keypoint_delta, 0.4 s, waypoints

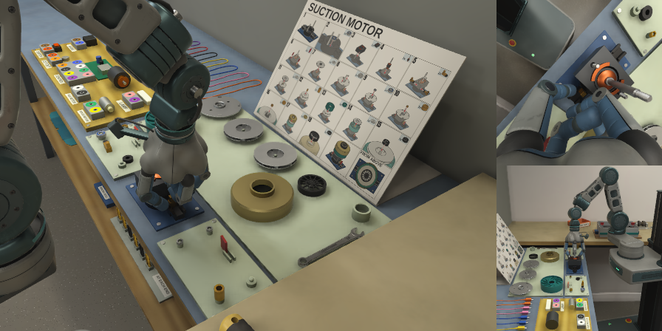R -127 507 610, -12 97 19, 84 0 55, 22, tips 0 -20 158, -15 0 128, 0 20 158, 23 0 97. Base. Camera 1349, 1 58 81, 100 -1 0

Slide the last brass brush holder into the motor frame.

R504480493496500497504500502t500500500i497500497m500501500r501500501 B500500500
